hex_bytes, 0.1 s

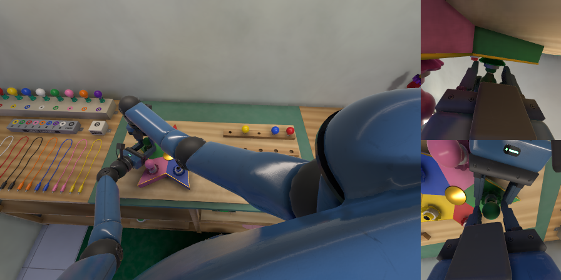R -287 724 484, 0 100 0, -99 0 10, 47. L -290 760 479, 47 31 83, -87 0 49, 54. Base. Camera 1618, 0 83 56, 100 0 0

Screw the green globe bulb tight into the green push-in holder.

800800800800800800B3A800800800800800800C0F800800800
